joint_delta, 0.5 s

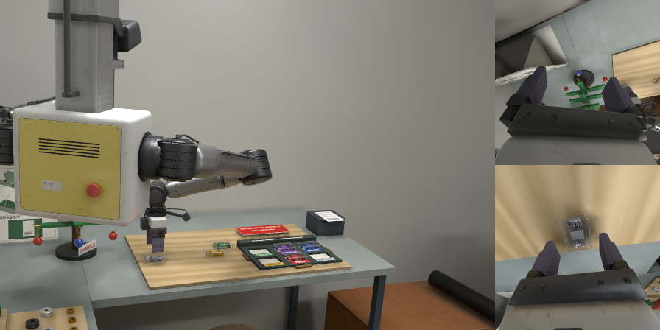R joints 79 31 -114 127 64 -73 -18, 330 -95 829, 0 0 -100, -86 -51 0, 67. L joints 86 43 -72 87 86 -105 44, 585 272 1085, 0 0 -100, 0 -100 0, 94. Torso joints 328. Base. Camera -1318 -595 1493, 97 12 -22, 14 -99 7

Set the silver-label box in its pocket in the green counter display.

R473493488472472515494500 B500500500
